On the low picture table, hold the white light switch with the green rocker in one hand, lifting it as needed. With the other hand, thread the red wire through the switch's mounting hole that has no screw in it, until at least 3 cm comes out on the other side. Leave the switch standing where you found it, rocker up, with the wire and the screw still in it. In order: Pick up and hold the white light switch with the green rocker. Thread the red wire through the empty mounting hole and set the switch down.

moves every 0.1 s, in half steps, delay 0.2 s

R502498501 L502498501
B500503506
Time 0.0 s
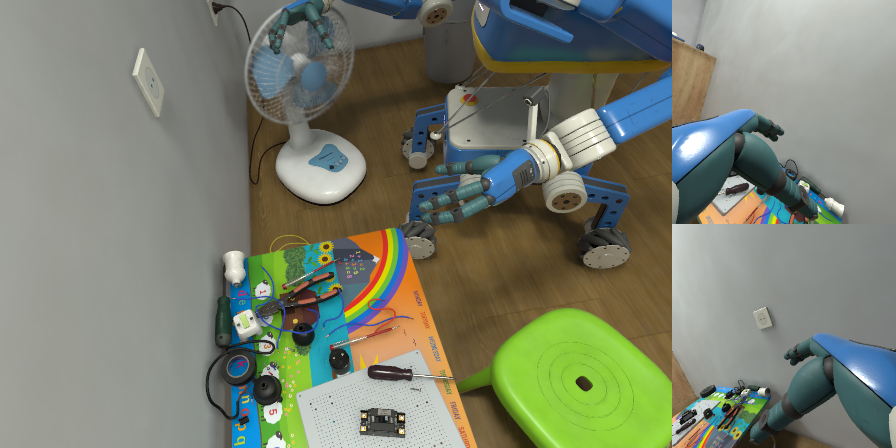C551 R469618477515541410406478474096t515488623i521606624m504606625e551641559 L527619362409535522531524592096t515512623i521394624m504394625e648609418

B499511520
B497521537
B496529552
B495533561
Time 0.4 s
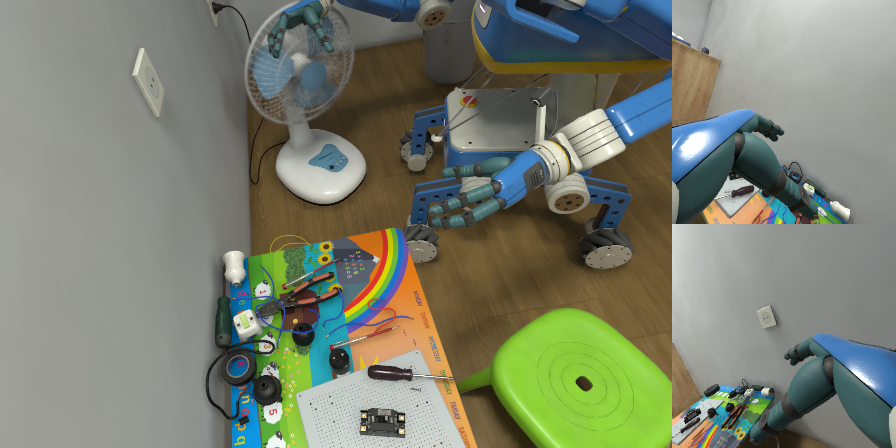C551 R469618466520541411408478469096t515488623i521606624m504606625e547641553 L533618355408536516526525593096t515512623i521394624m504394625e651609416

B495534563
B495531557
B497523543
B498513525
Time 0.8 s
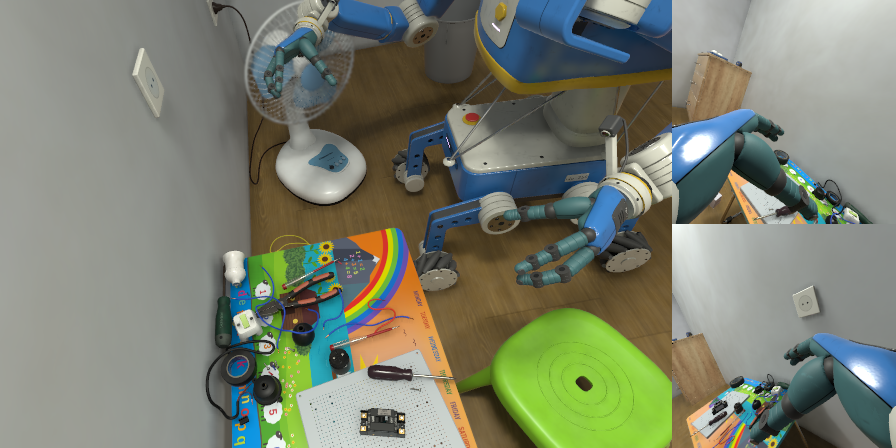C551 R474618429535541416414478453096t515488623i521606624m504606625e535641529 L556619331407536501510524597096t515512623i521394624m504394625e662609412

B502504513
B509500517
B519501534
B528504550
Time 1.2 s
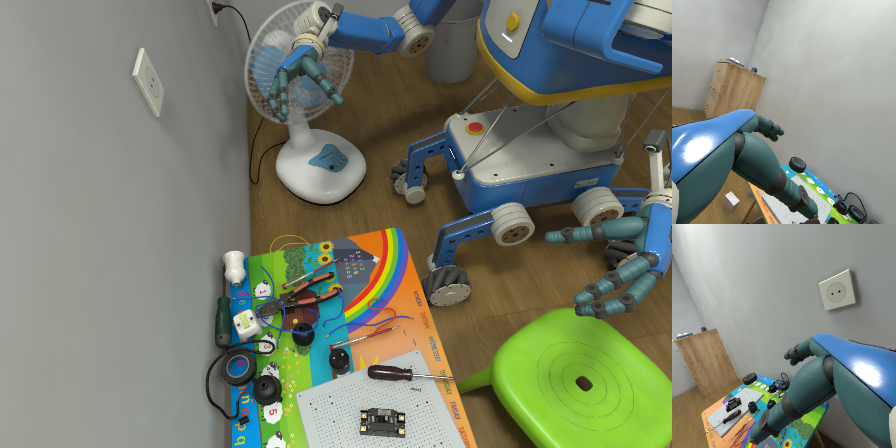C551 R476618418540541418417478448096t515488623i521606624m504606625e530641521 L564619325407535495504524597096t515512623i521394624m504394625e664609413

B534506561
L499500497 B537507566
B536506565
B530505555
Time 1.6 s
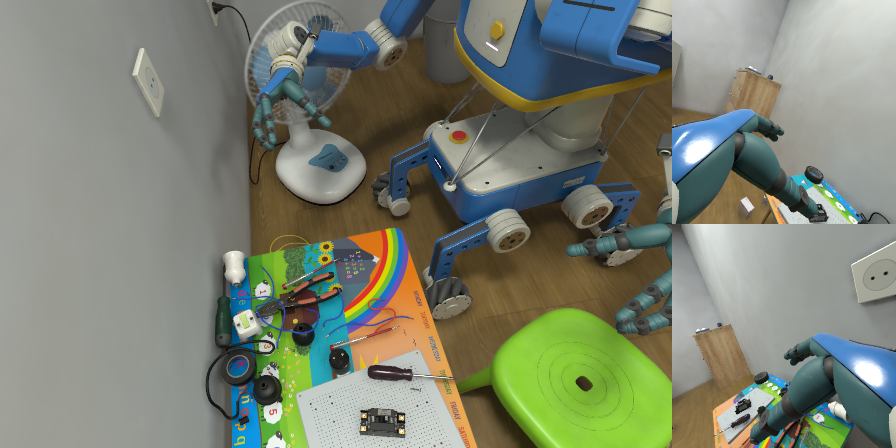C551 R471618394554541426427478435096t515488623i521606624m504606625e508641504 L573619317409536479487524596096t515512623i521394624m504394625e657609420

B522503542
B513502524
hold
hold
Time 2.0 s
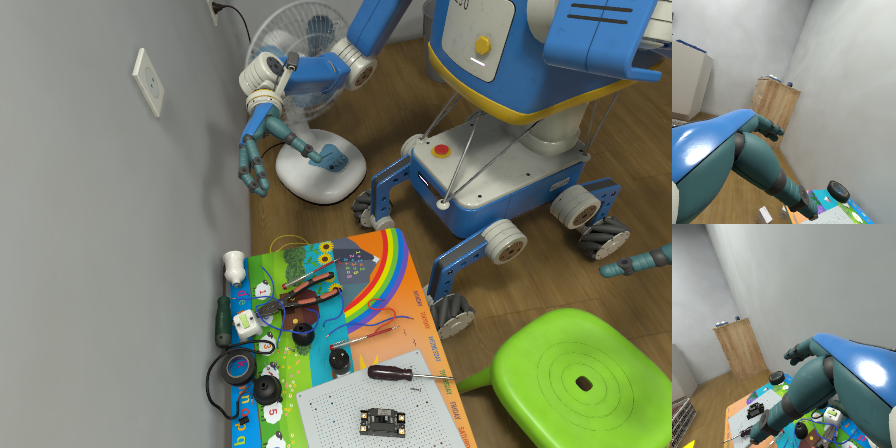C551 R470618375563541434436478426096t515488623i521606624m504606625e493641489 L581619311412536468475524594096t515512623i521394624m504394625e652609424

hold
Lm500501500 B501500500
Li498500500m500515500
Li496500500m500547485
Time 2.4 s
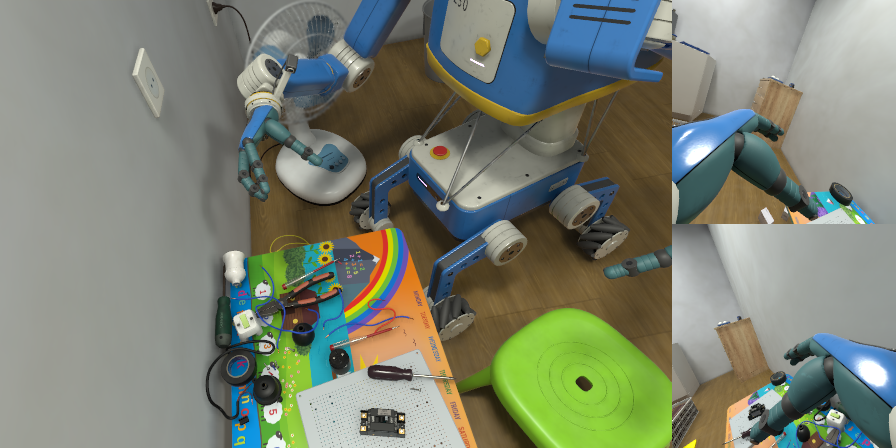C551 R470618375563541434436478426096t515488623i521606624m504606625e492641489 L581619311412536468475524594096t515512623i521394624m504394625e652609424

Li495500500m501555465
Lm502542453
Li498500500m502518464
hold
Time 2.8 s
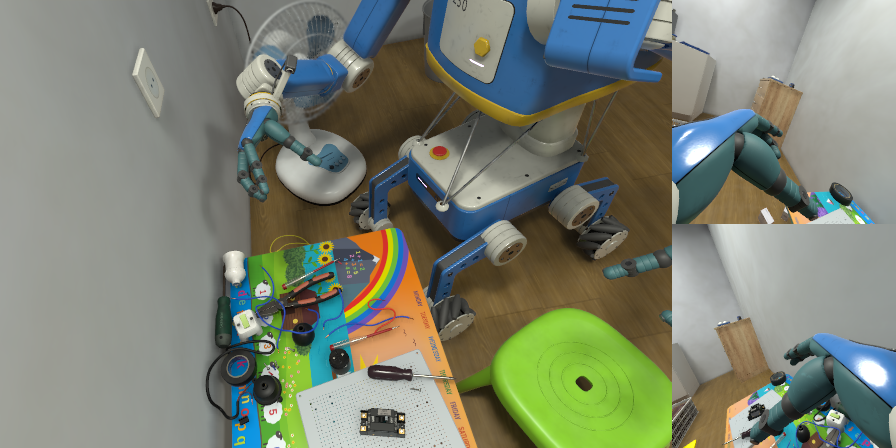C551 R470618374563541434436478426096t515488623i521606624m504606625e492641489 L581619311412536468475524594074t515512623i516395624m505451593e651609424

Lm501502494
Lm500501498
Rm500499500
Ri498500500m500485500
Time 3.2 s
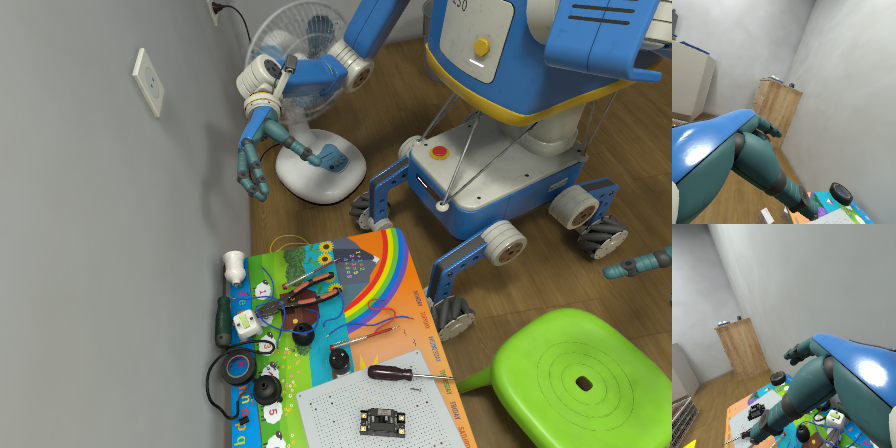C551 R470618374563541434436478426096t515488623i521606624m504606625e492641489 L581619311412536468475524594072t515512623i516395624m506457575e651609424

Ri496500500m500453485
Ri495500500m501445465
Rm502458453
Ri498500500m502481464
Rm501494482
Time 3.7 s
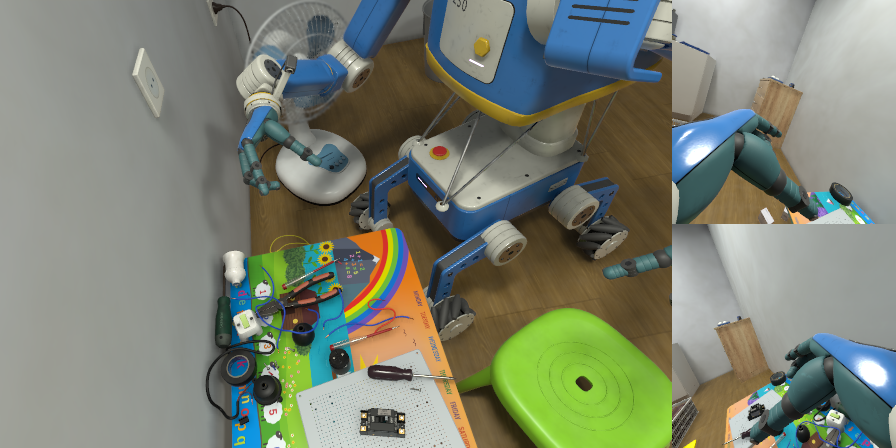C551 R470618374563541434436478426077t515488623i517605624m505554602e492641489 L581619311412536468475524594072t515512623i516395624m506457575e651609424

hold
Rm500500498
Rt500511501i499489501 L496500499t500489501i499511501e505500493
R502496501502498501500 L487504495t500488501e511498483
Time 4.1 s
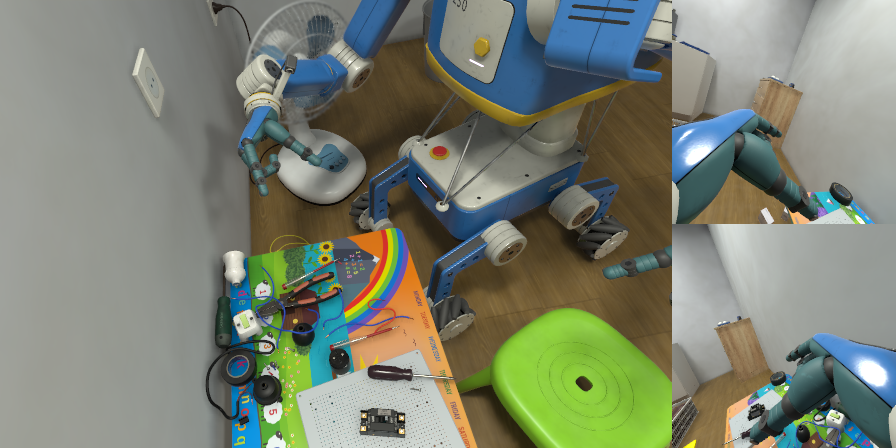C551 R470618374563541434436478426072t515488623i516605624m506543575e492641489 L581619311412536468475524594072t515512623i516395624m506457575e651609424

Rt500513501i500487500 L477508492503500499500t500486501i500514501e517496470
R501494503502498501500t500510497i500487490 L474506490t500488500i500513500e522492463
R501496503502498501500t500511490i500487485 L476506491t500495501i500505501e522492463
R501494503t501513483i501489484 L475506493500498500500t501482499i501518499m500500497e516498468
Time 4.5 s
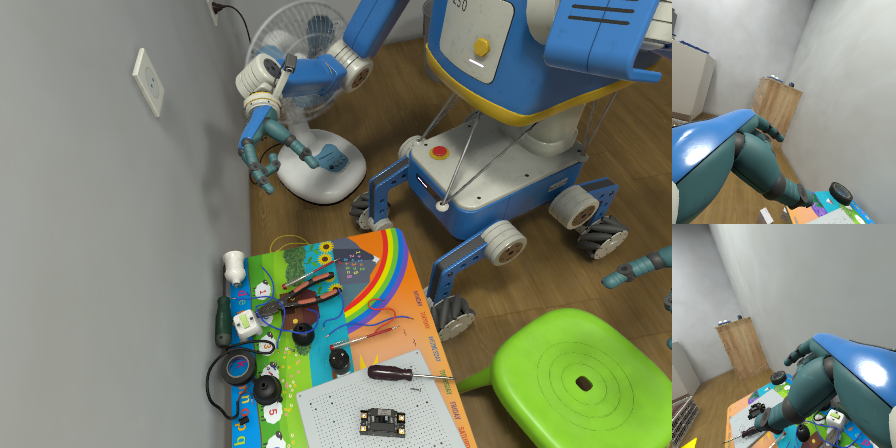C551 R470618374563542435437479426052t515501624i515591625m506544575e492640489 L578620310412536468475523594051t515499624i515409625m506457575e654608419

R504494501502498501500i501491491 L475506493t500496500i500503500m500500499e506508470
R503494503502498501500t501511491i502490497 L474504490m500500501e499518474
R503492503504496501500t500511496i501489499 L462510486502498501500t499504500e488536468
R505490504506494502500t501510499i502488500 L435520479503498499500m500500501e468570452
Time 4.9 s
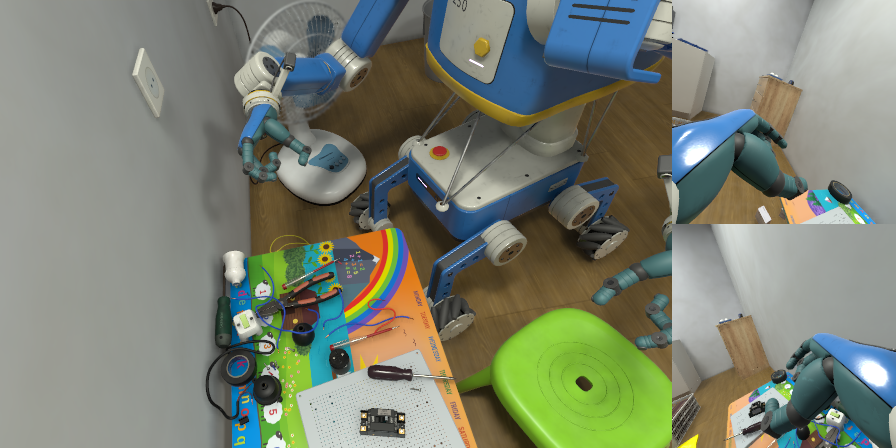C551 R470617375564543436438479424029t517515609i516575608m506544575e490640489 L573622308413537467475523594033t516487625i515421625m506457573e656609413

R507488505509492503500t501509499i501495500 L411528474505496498500e445598442
R508484507511490504500t501506500i501495500 L396532475505496498500e423608442
R510480508514488503500t500505500i500497500 L396532482505494498500e413600453
R512478509514486503500t499500500i500497499 L393534491508494496500e413584452
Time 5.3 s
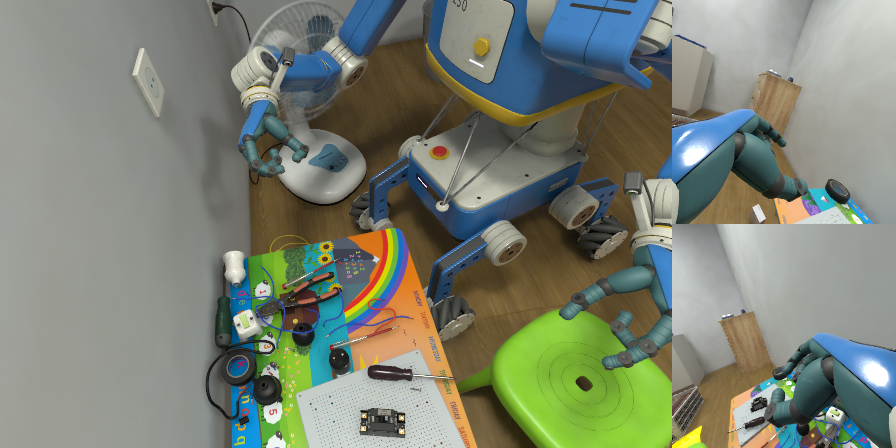C551 R471616376565547441441482421012t517527607i518564608m506544574e487637489 L560627304414538467473521594038t515490625i515417626m506457575e647625404

R512478509516486504500t500504497i501490496m500500498 L394534500508494496500e425566447
R511478510515486505500t500502500i500499500m500500499 L394532506508496496500e439550440
R511480510515486505500t501503500i500500501m500500501 L395530513508494496500e441542440
R512480509513486505500t501506498i501497498m500500499 L398528523508494496500e436538449
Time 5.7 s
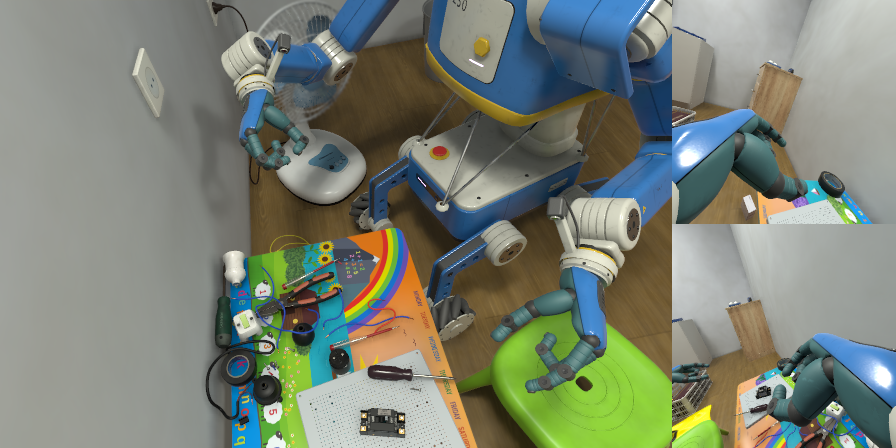C551 R474613377569554452449489415004t517531605i519557606m506544573e480632487 L539634302416541465470518594038t515490625i515417626m506457575e632640394

R512478509516486504500t500501500i499502500m500500501 L397530531508494496500e428536459
R512478509516486504500 L397530537508494496500e427532461
R514478509515486505500i499504502 L400528542508494496500e425528460
R514480509513486505500 L404526548508494496500e426524463
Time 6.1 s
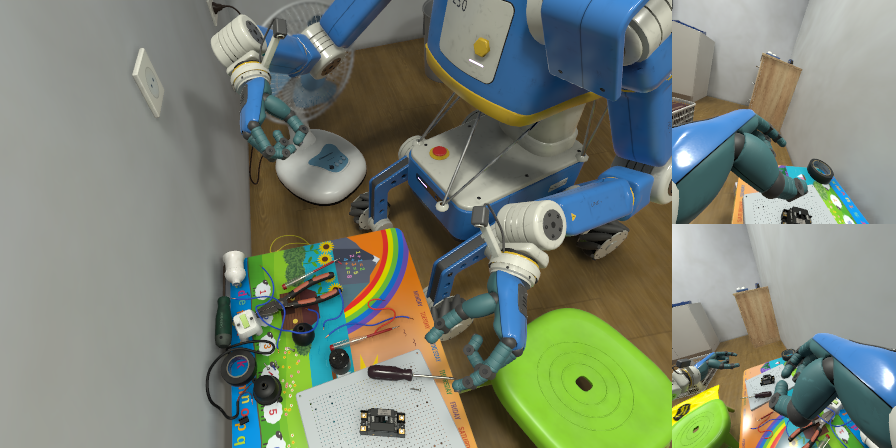C551 R476610380571560464457496410001t518535605i519558606m506543574e474625485 L519640306418545464466514593038t515490625i515417626m506457575e618647385

R514480509513486505500 L404526553508494496500e426520463
R512480509516486504500 L406524560508494496500e424514464
R512480509516486504500 L411524564508494496500e422512470
R512480509515486505500 L412524568510496497500e419508464
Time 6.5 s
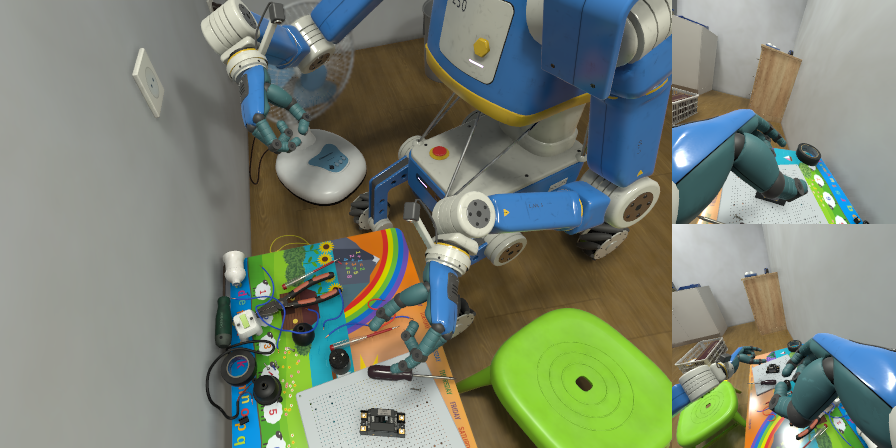C551 R478607382572565476466504406004t518534606i518561608m506544574e469620482 L501646315421548463462510592038t515490625i515417626m506457575e604650378

R514480509515486505500 L415522569510496497500e417504459
R514478509515486505500 L417520572508496496500e414498462
R514478509516486504500 L421520578508494496500e408494467
R514480507515486505500 L421520582508494496500e404488465
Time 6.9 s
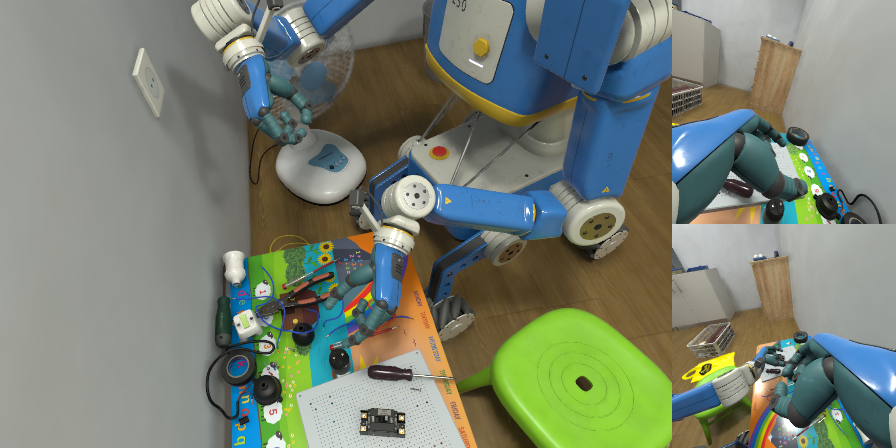C551 R480603384571569490474513404004t518534606i518561608m506544574e465613479 L484651328423552462459506591038t515490625i515417626m506457575e588652372

R514482507513486505500 L426520582508494496500e403486480
R512480507513486505500 L425520579508496496500e407486511
R512480509514488503500 L428526570508496496500e417490536
R512482509512488502500 L435540551
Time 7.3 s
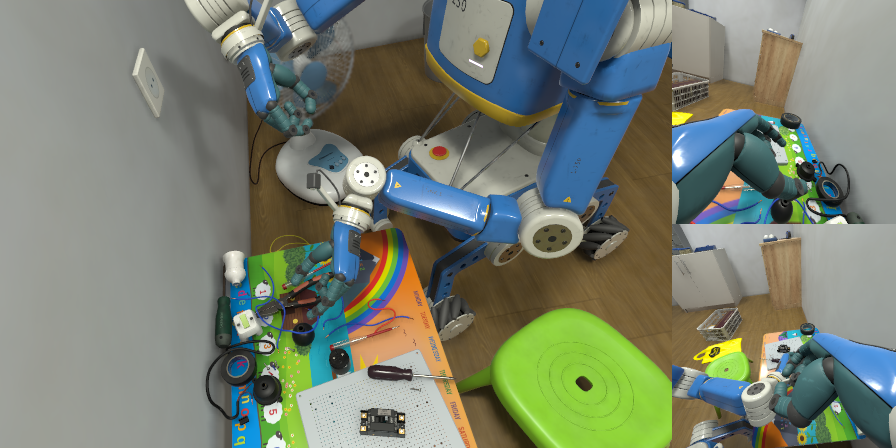C551 R483600386570572503482521404004t518534606i518561608m506544574e462607475 L469656343426555461455502589038t515490625i515417626m506457575e570649368

R511488506509490503500 L446556525504498499500
R508490503508492503500 L458566500
R506490502506494502500 L469560487
R506492502504496501500 L480546484
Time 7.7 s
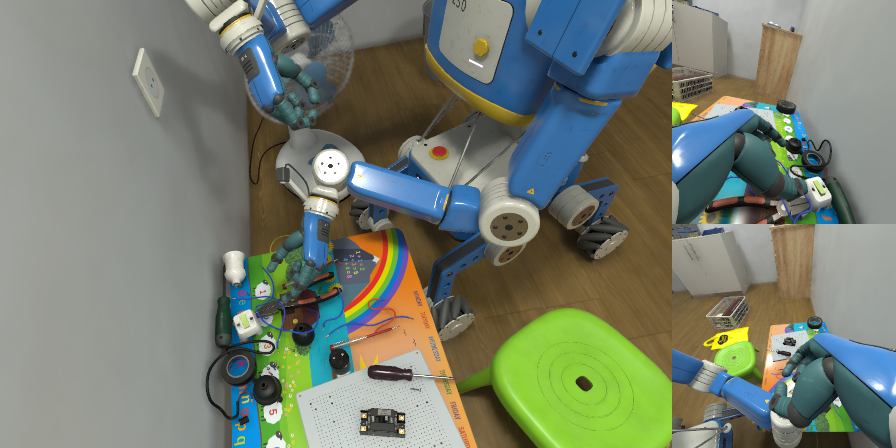C551 R484598387568572514489528405004t518534606i518561608m506544574e460603471 L457665351427557462453500588038t515490625i515417626m506457575e559647374

L489526490
R502496501502500501500 L498510495
hold
hold
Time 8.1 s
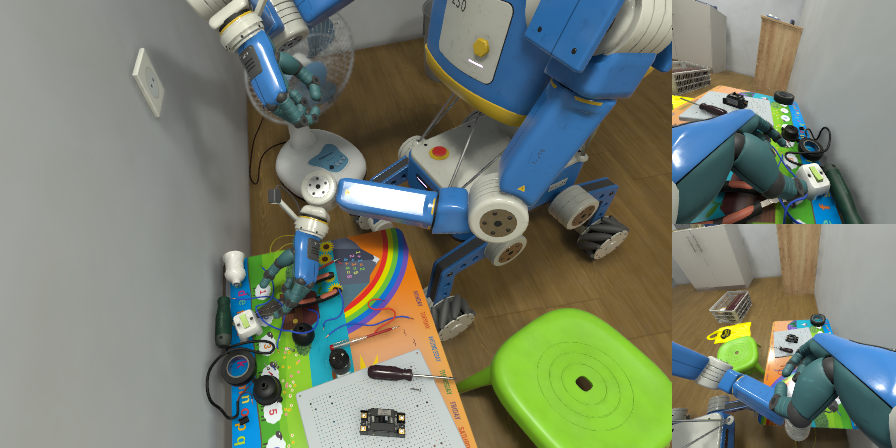C551 R485597388567572517491531405004t518534606i518561608m506544574e460602470 L453673349427557462453500589038t515490625i515417626m506457575e557647375

hold
hold
L500498500
hold
R504496501
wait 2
R502496501
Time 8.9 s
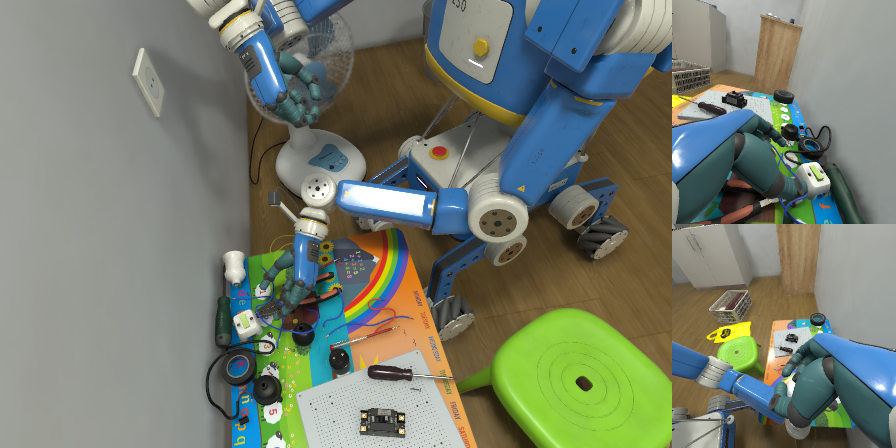C551 R485597388567572517491531405004t518534606i518561608m506544574e460601470 L453674349427557462454500589038t515490625i515417626m506457575e557647375

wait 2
L494500498
L483506494
L468514488
L457522484
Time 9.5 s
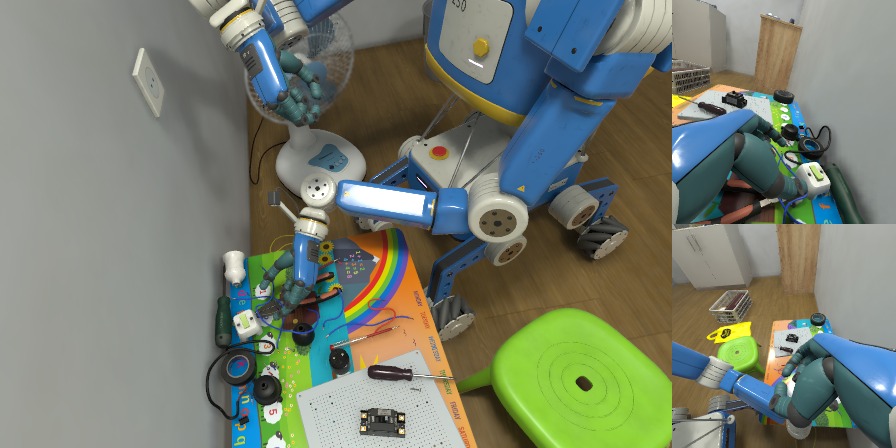C551 R485596388567572517491531405004t518534606i518561608m506544574e460601470 L452674349427557462454500589038t515490625i515417626m506457575e555646375

L456526486501500498500
L462524488
L472522490
L481522493
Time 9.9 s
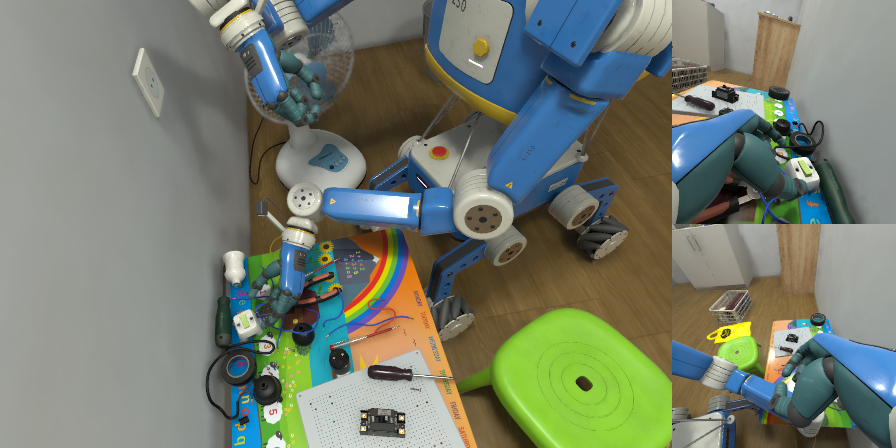C551 R485596388567572517491531405004t518534606i518561608m506544574e460601470 L444679346428558462453500588038t515490625i515417626m506457575e547643375

L489522494
L493518495
L497510497
hold
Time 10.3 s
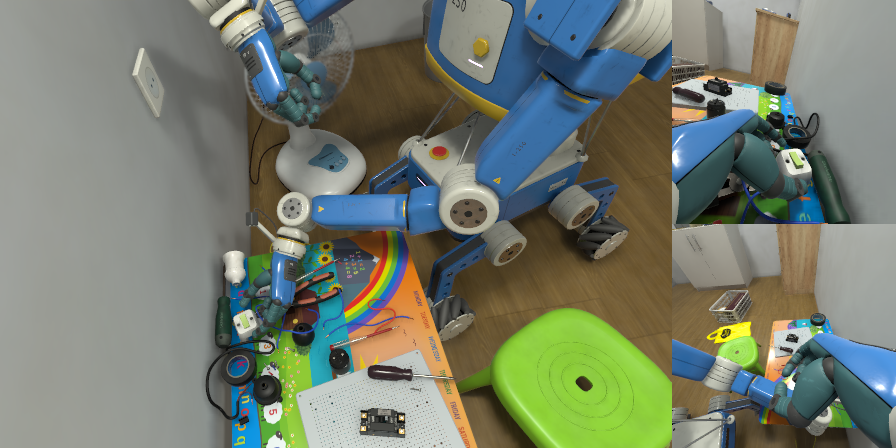C551 R485596388567572517491531405004t518534606i518561608m506544574e460601470 L441683344428558462453500588038t515490625i515417626m506457575e543641376

hold
hold
hold
L502496501
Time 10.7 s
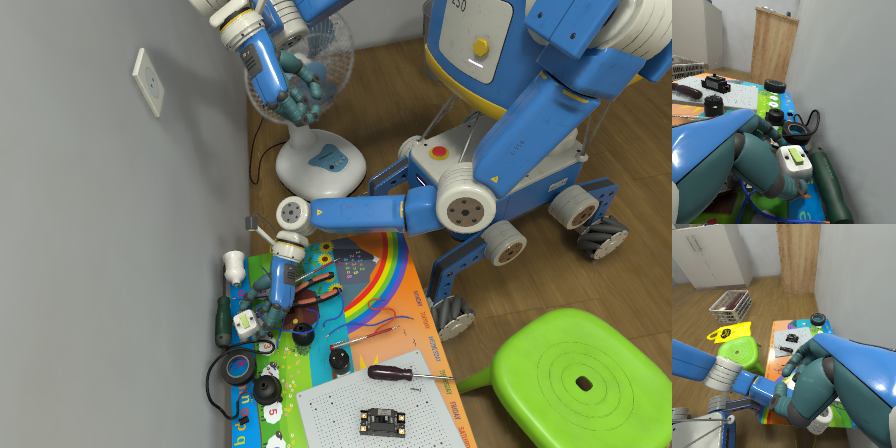C551 R485596388567572517491531405004t518534606i518561608m506544574e460601470 L440684344428558462453500589038t515490625i515417626m506457575e543640376

L502494501e498498493
hold
L503494499
L503496499
